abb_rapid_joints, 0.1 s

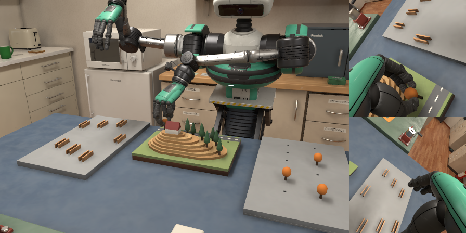R joints 119 86 -66 110 -89 96 -156, 431 -392 323, 0 -1 -100, 100 0 0, 96, tips 15 -12 123, 21 106 124, 4 106 125, -13 107 122, -28 104 102. L joints 107 1 -98 93 61 -67 71, 462 -193 71, 1 0 -100, -87 50 -1, 14, tips 17 -31 123, 24 -60 125, 6 -60 124, -10 -43 56, -22 -42 51. Torso joints 201. Base. Camera 1365 198 453, -87 -34 -35, -36 93 -2
T_ROB_R: MoveAbsJ [119.3,86.1,-65.6,110.2,-89.2,96.4,-156.4], vmax, fine, tool0;
T_ROB_R: g_MoveTo 96.0;
T_ROB_R: Set_thumb [15.0,-12.0,123.1];
T_ROB_R: Set_index [21.1,105.6,124.2];
T_ROB_R: Set_middle [4.0,106.3,125.3];
T_ROB_R: Set_ring [-12.5,106.7,121.6];
T_ROB_R: Set_little [-28.1,104.4,102.2];
T_ROB_L: MoveAbsJ [107.2,1.2,-97.7,93.0,60.8,-66.7,71.0], vmax, fine, tool0;
T_ROB_L: g_MoveTo 13.9;
T_ROB_L: Set_thumb [16.7,-31.3,123.5];
T_ROB_L: Set_index [24.0,-60.2,125.2];
T_ROB_L: Set_middle [5.9,-60.2,124.4];
T_ROB_L: Set_ring [-10.1,-42.8,55.8];
T_ROB_L: Set_little [-22.0,-42.2,50.9];
Set_torso [200.7];
Set_base [0.0,0.0,0.0];

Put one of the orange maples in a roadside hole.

T_ROB_L: MoveAbsJ [106.8,1.1,-98.0,92.9,60.3,-66.4,71.2], vmax, fine, tool0;
T_ROB_L: g_MoveTo 0.2;
T_ROB_L: Set_thumb [18.4,-43.4,119.6];
T_ROB_L: Set_index [23.0,-52.8,123.5];
T_ROB_L: Set_middle [6.4,-54.8,122.8];
T_ROB_L: Set_ring [-10.4,-42.2,56.3];
T_ROB_L: Set_little [-21.6,-42.3,51.1];
